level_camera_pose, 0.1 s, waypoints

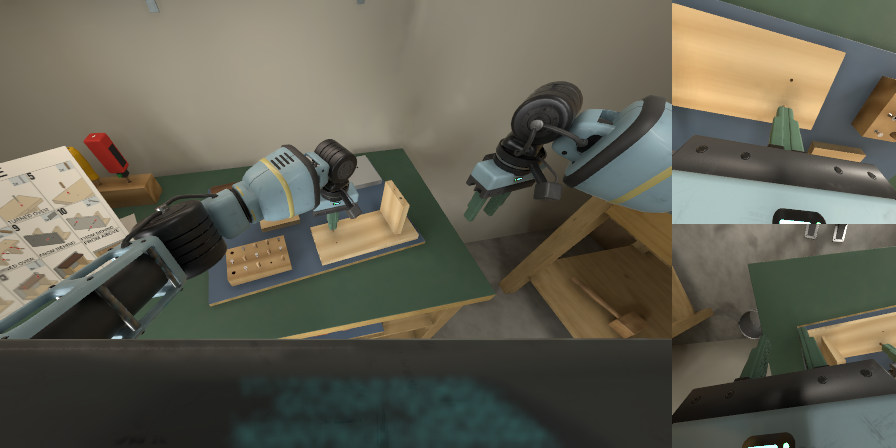R 300 383 354, -1 100 0, -95 -1 -32, 40. L -10 523 437, -3 100 2, -95 -3 -31, 0. Base. Head 0 50. Camera 583, 0 77 64, 100 0 0
R575596339499600500405499468040 L498631359497600502405497469000 B500500500 E500500

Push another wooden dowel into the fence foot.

R575595338499600500405499468040 L497631359497600502405497468000
